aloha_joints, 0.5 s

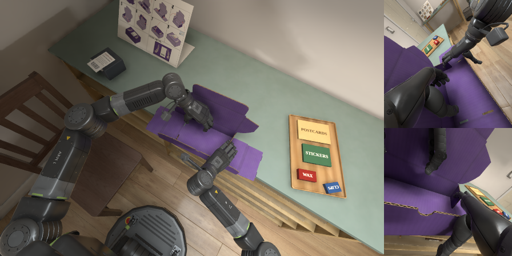R joints 74 27 -74 109 14 -90 90, 584 -66 804, 33 8 -94, 92 -27 30, 96, tips 15 -36 106, 21 130 107, 6 130 108, -13 131 104, -30 123 86. L joints 101 25 -79 64 109 -72 -43, 621 67 900, 1 1 -100, -18 98 0, 66, tips 15 -6 124, 21 -87 125, 4 -87 125, -13 -88 122, -28 -90 109. Torso joints 172. Base. Camera 319 -62 1602, 37 18 -91, 54 -84 5
[1.757, 0.431, -1.384, 1.114, 1.908, -1.250, -0.746, 0.68, 0.015, -0.006, 0.124, 0.021, -0.087, 0.125, 0.004, -0.087, 0.125, -0.013, -0.088, 0.122, -0.028, -0.090, 0.109, 1.283, 0.474, -1.300, 1.905, 0.236, -1.575, 1.567, 1.00, 0.015, -0.036, 0.106, 0.021, 0.130, 0.107, 0.006, 0.130, 0.108, -0.013, 0.131, 0.104, -0.030, 0.123, 0.086, 0.172, 0.000, 0.000, 0.000]

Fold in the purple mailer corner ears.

[1.809, 0.640, -1.459, 1.356, 1.780, -1.111, -0.328, 0.69, 0.015, -0.006, 0.124, 0.021, -0.086, 0.125, 0.004, -0.087, 0.125, -0.012, -0.088, 0.122, -0.028, -0.090, 0.109, 1.279, 0.476, -1.298, 1.899, 0.242, -1.569, 1.569, 1.00, 0.015, -0.037, 0.106, 0.019, 0.130, 0.106, 0.006, 0.128, 0.110, -0.013, 0.131, 0.105, -0.031, 0.125, 0.084, 0.171, 0.000, 0.000, -0.001]
